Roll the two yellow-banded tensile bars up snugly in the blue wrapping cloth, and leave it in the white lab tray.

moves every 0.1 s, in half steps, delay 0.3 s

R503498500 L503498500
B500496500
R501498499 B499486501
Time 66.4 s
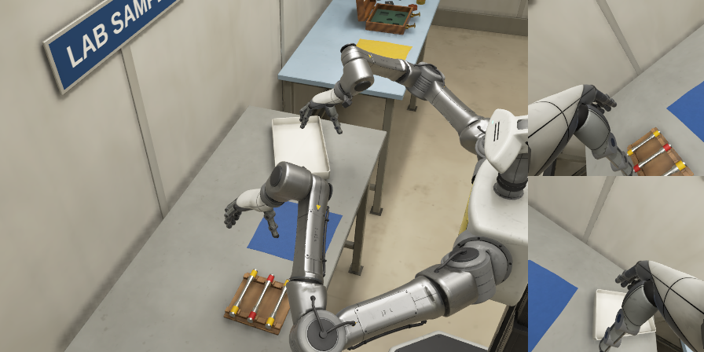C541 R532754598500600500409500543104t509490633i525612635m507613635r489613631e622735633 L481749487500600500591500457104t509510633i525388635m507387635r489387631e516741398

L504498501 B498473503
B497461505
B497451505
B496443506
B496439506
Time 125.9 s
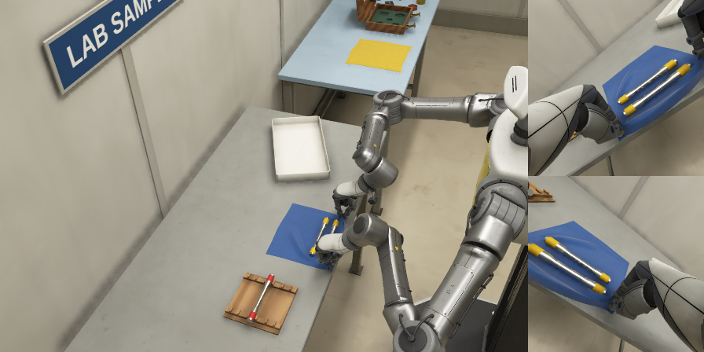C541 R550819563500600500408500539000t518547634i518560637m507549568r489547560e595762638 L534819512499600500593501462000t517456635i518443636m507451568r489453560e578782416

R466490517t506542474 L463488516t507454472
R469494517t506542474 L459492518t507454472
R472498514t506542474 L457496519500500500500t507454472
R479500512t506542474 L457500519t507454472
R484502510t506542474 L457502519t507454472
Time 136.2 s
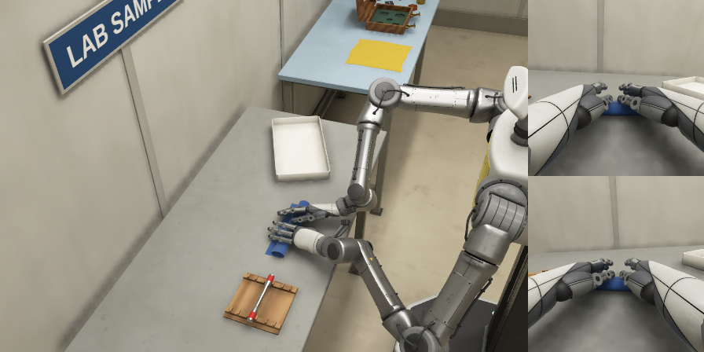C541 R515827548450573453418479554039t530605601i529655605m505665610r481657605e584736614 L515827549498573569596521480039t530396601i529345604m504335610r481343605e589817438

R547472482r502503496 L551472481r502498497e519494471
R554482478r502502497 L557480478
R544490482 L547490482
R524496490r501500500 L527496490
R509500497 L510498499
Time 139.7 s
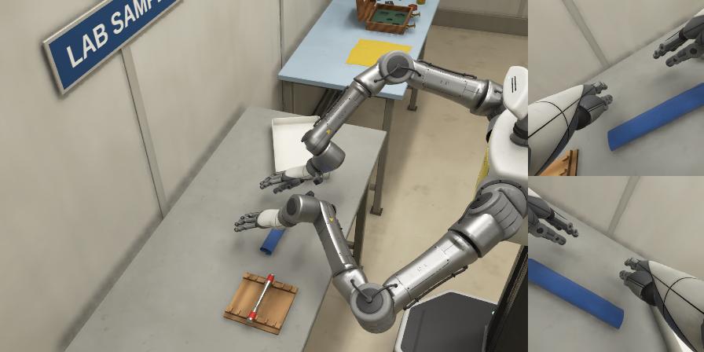C541 R506811576492599493409495540039t530605601i529655605m505665610r481656605e589707609 L489812535501599511593503463039t530396601i529345604m504335610r481344605e554778442

hold
hold
L501498501
hold
Lt499502502i499502502m500501501
Lt495522519i496510511m499520516r500509509
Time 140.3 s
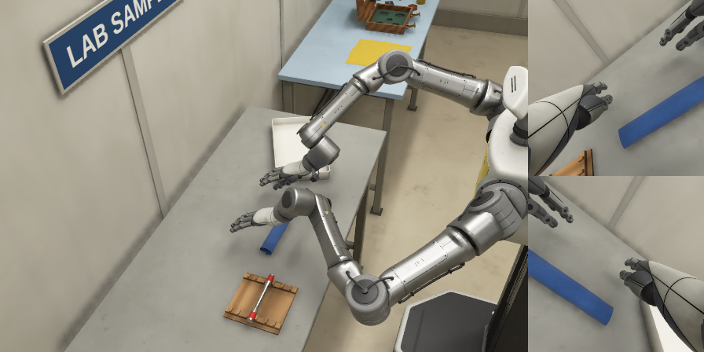C541 R507810580500600500408500538039t530605601i529655605m505665610r481656605e589708611 L486810532501600500592500461039t530396601i529345604m504335610r481344605e552774444

Lt487558534i491525522m499578523r502548525
Lt482593531i490535525m501609488r506596507
Lt484591513i492529517m503589456r508599459
Li496520509m502540453r506560446
Lt496528495m501508478r502516463
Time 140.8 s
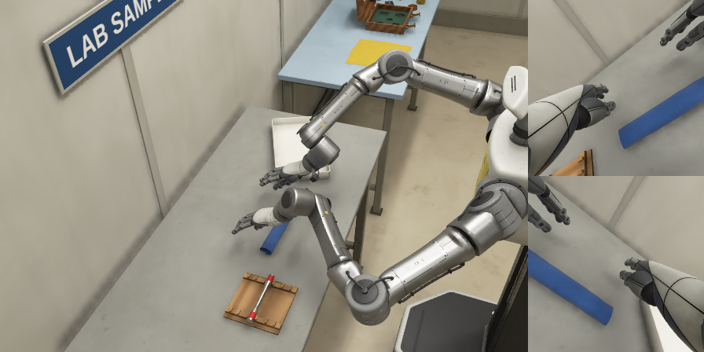C541 R507810580500600500408500538039t530605601i529655605m505665610r481656605e589708611 L486810532501600500592500461041t525417620i524356616m503364630r482359619e552774444

Lm501502492
Lm500500495r500500494
Rt499498503i499499502m500499501 Lm500500496
Rt495478519i496490511m499480515r500491509
Rt487442534i491479519m499423523r502448525
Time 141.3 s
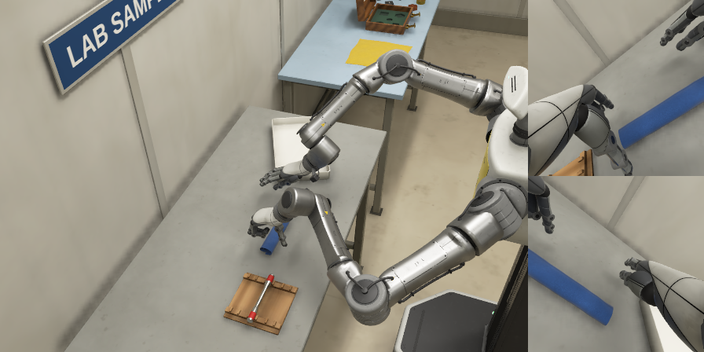C541 R507810580500600500408500538039t530605601i529655605m505665610r481656605e589708611 L486810532501600500592500461072t509509634i516388634m507453584r489457576e552774444

Rt482407530i490470522m501391488r506402505
Rt484409513i492471517m503410456r507403462
Rt490439499i496478511m502459453r506443443
Rt496471495
Rm501498492r501499487
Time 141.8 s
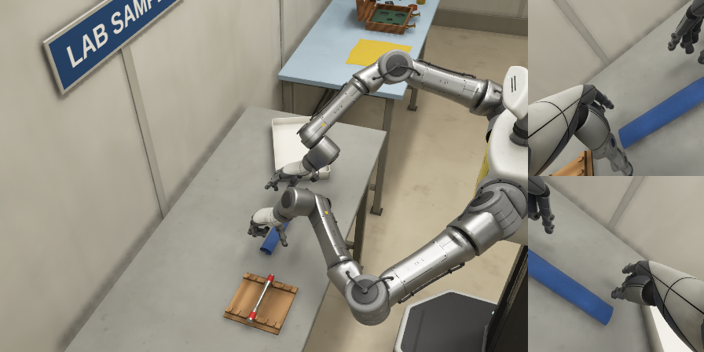C541 R507810580500600500408500538043t519552634i520635623m504588632r484600629e589708611 L486810532501600500592500461073t509510633i516388634m507453580r489457572e552774444

Rm500500495r500500496
hold
hold
hold
hold
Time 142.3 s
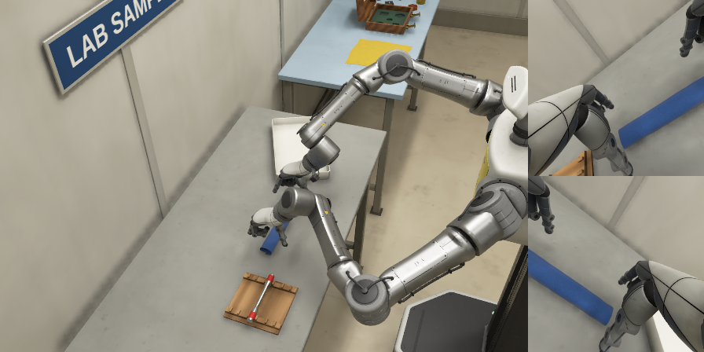C541 R507810580500600500408500538073t509490633i516613634m507546582r490543572e589708611 L486810532501600500592500461073t509510633i516388634m507453580r489457572e552774444

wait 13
Rt500503501i500499500 Lt500498501i500502501
R501502501500502500500t501506501i500496501 L503502500t501495500i500508501
R501508501t501507501i500495501 L503508500i500508501
R504514501500502500500i500493501 L501514499499502501500t500497500i500503500
R506520500500502500500t501503500i500493501 L501518499
R506524500500502500500t501503500i500495500 L501520499501502501500
R503524500500502500500i500496500 L503522500501502501500t500499499i500495498
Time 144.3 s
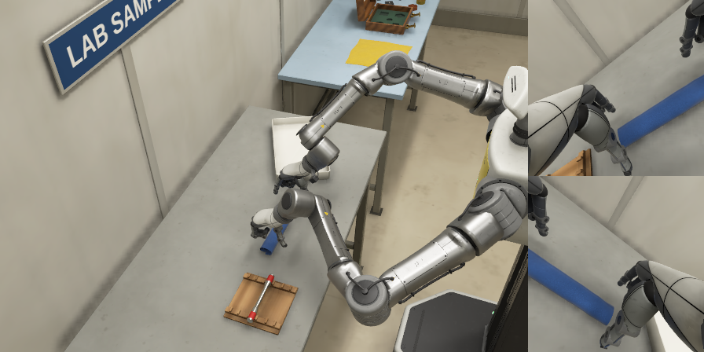C541 R507811580500600500408500539065t510496634i516608635m506547581r489543571e589709610 L486812532501600500592499461063t509506633i516399637m507453580r489457572e552774444

R503524500t501503500i500496500 L503524500t501496500i500495498
R504524501t501503500i500496500 L501524501t501495500i500495498
R504520501t501503500i500496500 L503520503t501495500i500491498
R501512501t501503500i500496500 L504512501t501495500
R501504501t501503500i500496500 L503504500t501495500i500492498
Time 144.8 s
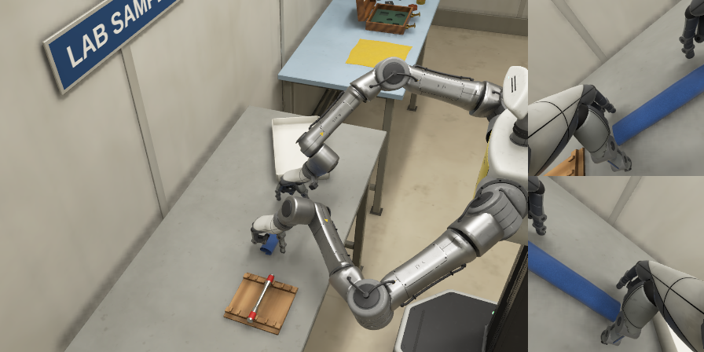C541 R507818580500600500409500540056t510501634i516599636m506547581r489543571e587713609 L486818531500600500592500460059t510502634i516399637m507453580r489457572e553778444

Rt501503500i500496500 L503500500t501495500
Rt501503500i500496500 Lt501495500
Rt501503500i500496500 Lt501495500
Rt501504500i500496500 Lt501495500
Ri500496500 Lt501496500
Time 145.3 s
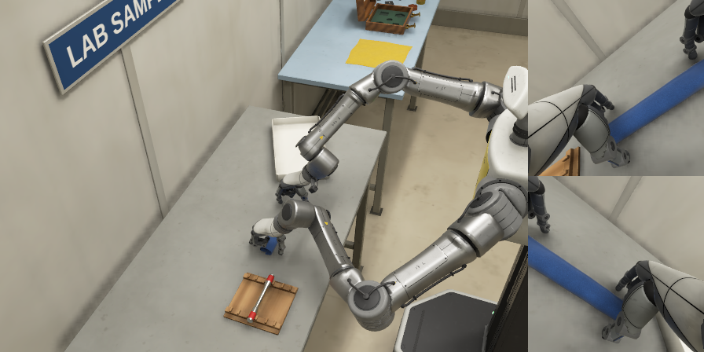C541 R507821580500600500409500540048t511506634i517593636m506547581r489543571e586715608 L486821532500600500592500460056t511494634i516390635m507453580r489457572e554780444

Rt501503500i500495500 Lt501496500
Rt501503500i500495500 Lt501496500
Ri500495500 Lt501496500
Rt500503500i499495500
Ri499495500 Lt500498500
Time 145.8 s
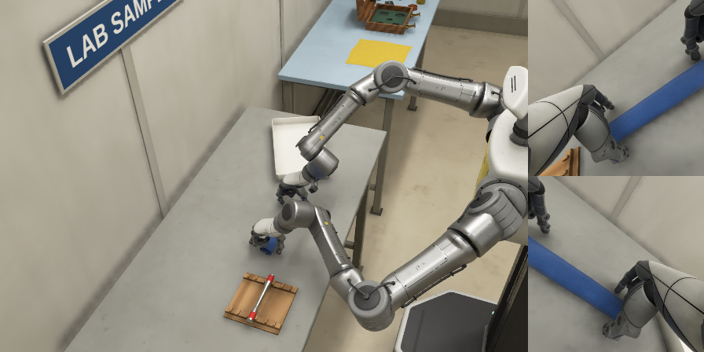C541 R507821580500600500409500540040t512510634i517586636m506547581r489543571e586715608 L486821532500600500592500460050t512488634i516390635m507453580r489457572e554780444

Rt501503500i500494500 Lt500498500
Ri500494500 Lt500498500
Rt500503500i500494500
Rt501504500i500494500 Lt500498500
Rt501504500i500494500
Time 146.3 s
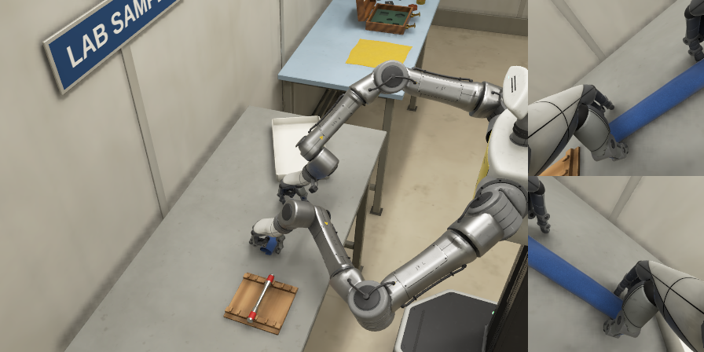C541 R507821580500600500409500540032t513514634i516579636m506547580r489543571e586715608 L486821532500600500592500460046t513484634i516390635m507453580r489457572e554780444

Rt501505500i500494500
Rt501505500i500494499 Lt500499500
Rt501505500i501493499
Rt501505500i501494500
Rt501505500i500496500 Lt500499500
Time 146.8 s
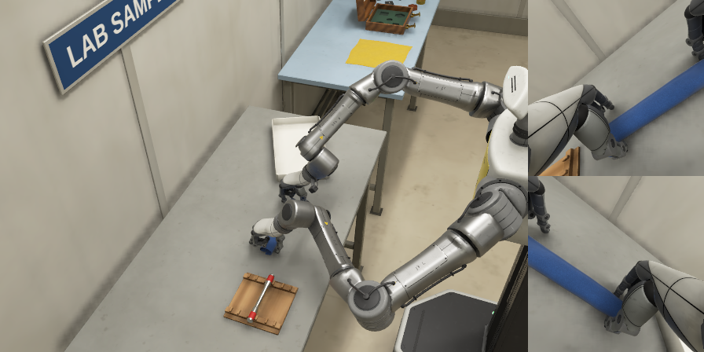C541 R507821580500600500409500540022t514520634i517570636m506547580r489543571e586715608 L486821532500600500592500460044t513482634i516390635m507453580r489457572e554780444

Rt501505500i500496500
Rt501505500i500495500
Rt501505500 Li500505501
Rt501505500i501495500 Lt500485498i500520504m500500497r500500497
Rt501505500i501494499 Lt500501500i500501500m501500500r500500499
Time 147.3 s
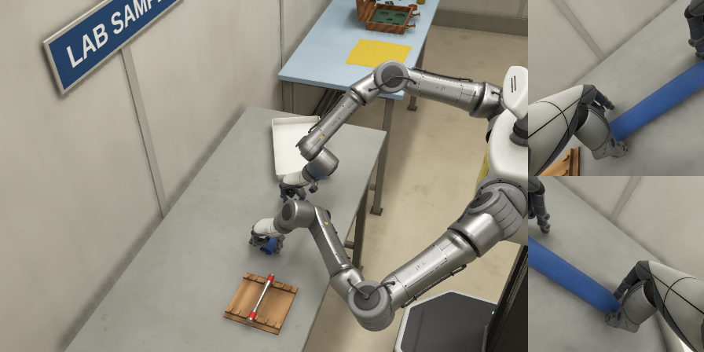C541 R507821580500600500409500540011t515527634i517562635m506547581r489543571e586715608 L486821532500600500592500460043t513481634i516390635m507453580r489457572e554780444

Rt501505500i501494499 Lt500501501i500499499m500500501
Rt501504500 Lt500503501r500500502
Rt501505500i500496499 Lt500501500i500501499r500500501
Rt501505500 Lt500499500i500503500
Rt501505500 Lt500499500i500504500
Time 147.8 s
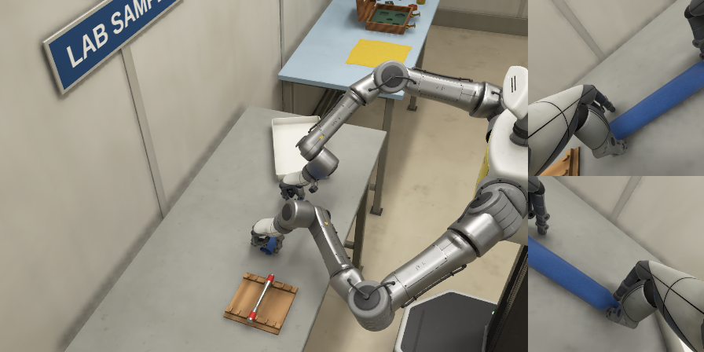C541 R507821580500600500409500540001t516534634i518555635m506547581r489543571e586715608 L486821532500600500592500460038t514479634i516396636m507453580r489457570e554780444

Rt501506500 Lt500501500i500504500
Rt501507500 Lt500501500
Rt501506499 Lt500501500i500503500
Rt502520493i503483493m500500498r500500499 Lt500501500i500503500
Rt505536483i507467482m501500496r500500497 Li500504500
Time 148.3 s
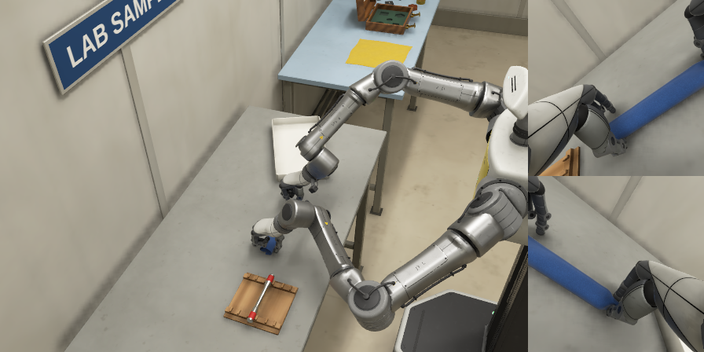C541 R507821580500600500409500540000t516537635i518555636m506547581r489543571e586715608 L486821532500600500592500460034t514478634i516401636m507453581r489457571e554780444

Rt507547473i510456470r500500497 Li500503500
Rt507546473i510456471m500500497r500500497 Li500503500
Rt507546473m500500497r500500497 Lt499505500i499504500
Rt507546474m500500497r500500497
Rt507545474m500500497r500500497 Li500504500
Rt507545474i510455470m500500497r500501497 Lt500503500i501504500
